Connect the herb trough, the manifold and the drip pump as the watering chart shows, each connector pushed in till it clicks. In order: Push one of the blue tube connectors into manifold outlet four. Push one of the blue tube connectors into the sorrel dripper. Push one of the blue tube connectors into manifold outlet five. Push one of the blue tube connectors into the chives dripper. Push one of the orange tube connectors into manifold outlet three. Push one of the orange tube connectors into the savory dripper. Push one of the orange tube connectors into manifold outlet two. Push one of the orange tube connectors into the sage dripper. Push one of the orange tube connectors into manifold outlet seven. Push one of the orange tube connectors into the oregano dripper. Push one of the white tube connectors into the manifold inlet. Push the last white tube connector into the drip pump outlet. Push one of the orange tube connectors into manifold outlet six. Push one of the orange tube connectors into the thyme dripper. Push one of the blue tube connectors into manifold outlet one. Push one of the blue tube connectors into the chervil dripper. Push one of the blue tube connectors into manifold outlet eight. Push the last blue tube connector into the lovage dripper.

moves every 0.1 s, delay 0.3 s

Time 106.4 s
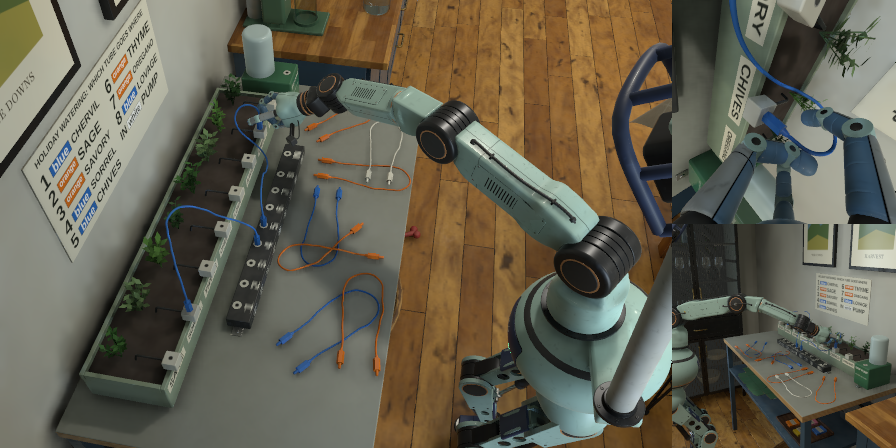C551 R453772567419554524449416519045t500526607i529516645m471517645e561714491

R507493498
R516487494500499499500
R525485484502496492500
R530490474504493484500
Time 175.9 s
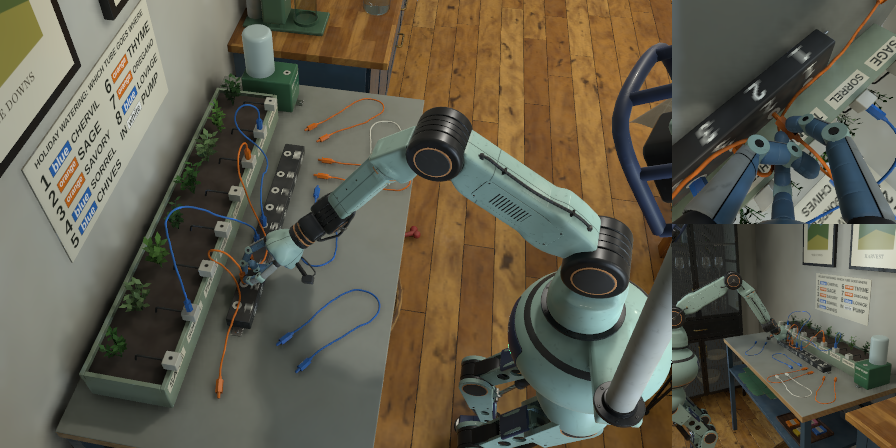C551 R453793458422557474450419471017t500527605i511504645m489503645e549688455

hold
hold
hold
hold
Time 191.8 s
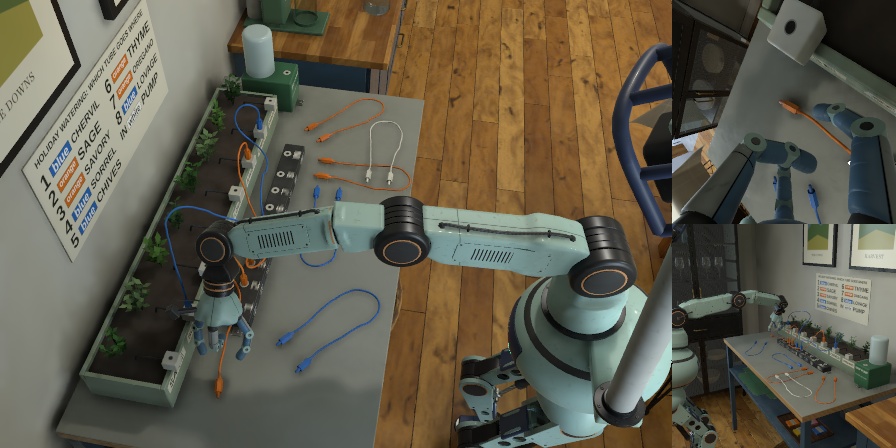C551 R443787403492586449513552585061t500526609i539523646m461522646e534721431

hold
Ri491494500m509495500
Ri493496502m506496502
Ri493496502m506496502
Ri493496501m507496502
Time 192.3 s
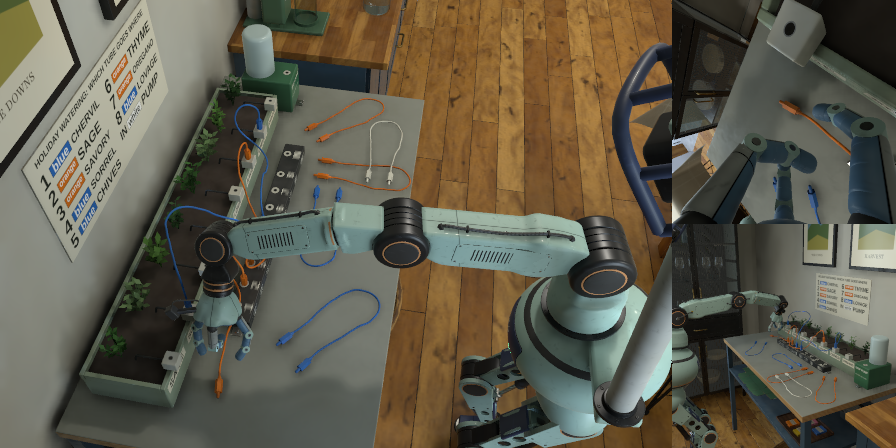C551 R443787403493586449513552585060t500526609i539523647m461522646e534722431

Ri491495500m509495500
Ri490494500m510495500
Ri490494499m510494499
Ri490494498m510494498
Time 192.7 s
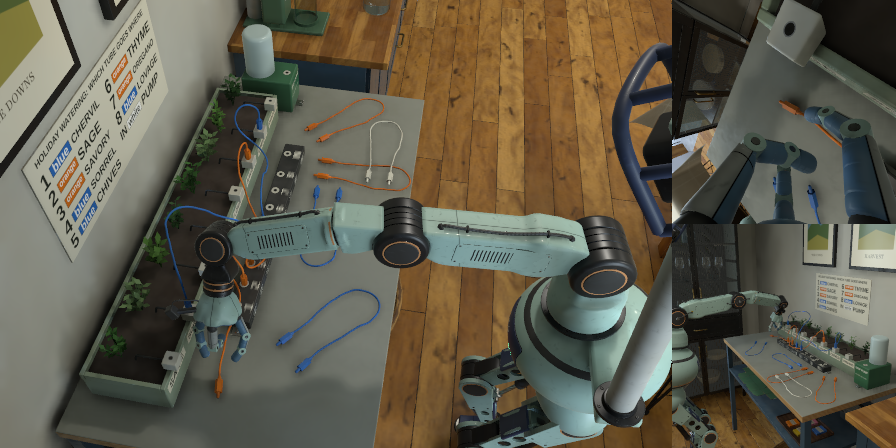C551 R443787403493586449513552585047t500526609i529517648m470517648e534722431

hold
Rm505497499
hold
hold
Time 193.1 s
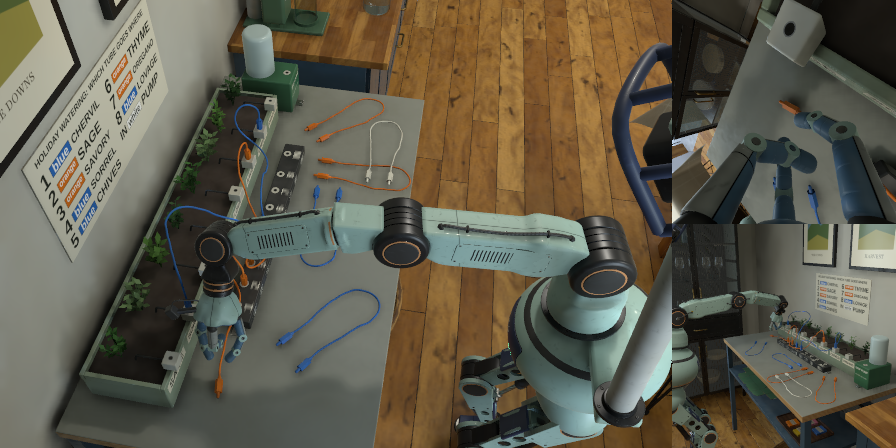C551 R443787403493586449513552585029t500526609i518510647m482510647e534722431

R499509496500501500500
R498517492501501500500
R498521490501501500500
R498520491501501500500
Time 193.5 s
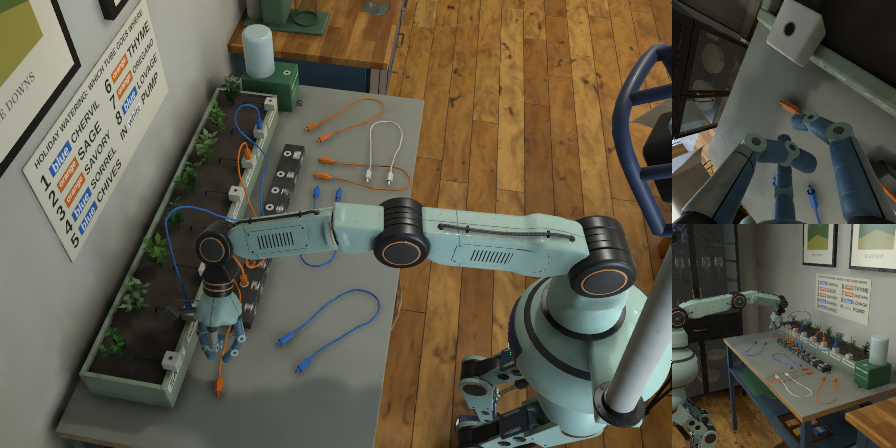C551 R443787403492586449513552585024t500526609i515509646m485509647e534722431

R498520491501502500500
R498518491501502500500
R499511494
R499503498
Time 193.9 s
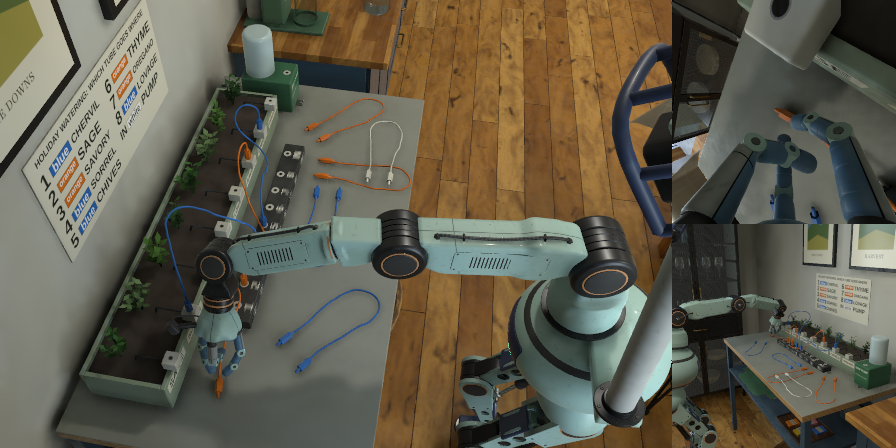C551 R442796399492586450515550585024t500526609i515509646m485508647e533727429

hold
hold
R500501500
R500503500
R500505500
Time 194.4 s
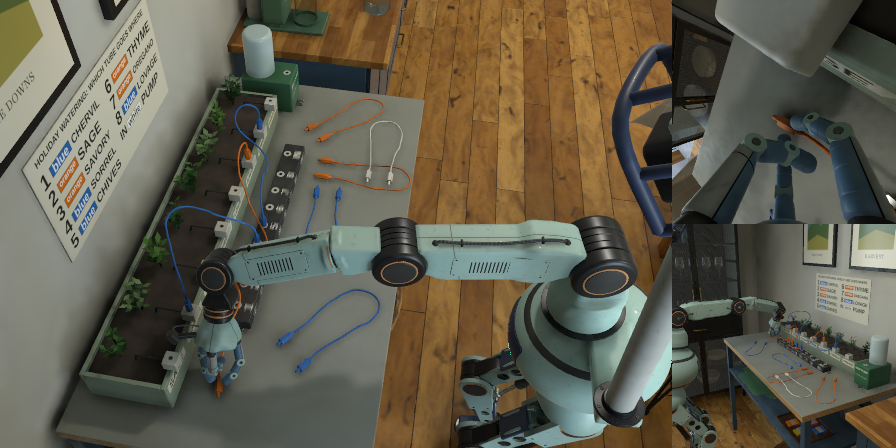C551 R442800397491587451516550585024t500526609i515509646m485508647e533731427

R500504500
R500503500
R500503500
R500504500
